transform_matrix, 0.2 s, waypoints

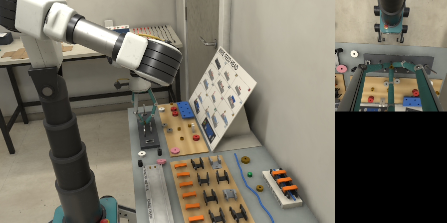R 314 8 65, 0 0 -100, 46 89 1, 8, tips 0 -9 199, 9 6 199, -10 6 199. Camera 278 -1098 715, 11 87 -49, 99 -15 -5
matrix: -0.887 0.462 0.003 0.314 0.462 0.887 0.004 0.008 0.000 0.005 -1.000 0.065; gripper: 0.008; thumb: 0.000 -0.009 0.199; index: 0.009 0.006 0.199; middle: -0.010 0.006 0.199

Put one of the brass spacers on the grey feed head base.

matrix: -0.887 0.461 0.001 0.315 0.461 0.887 0.003 0.008 0.000 0.003 -1.000 0.061; gripper: 0.000; thumb: 0.000 0.002 0.196; index: -0.004 -0.001 0.194; middle: 0.004 -0.003 0.194
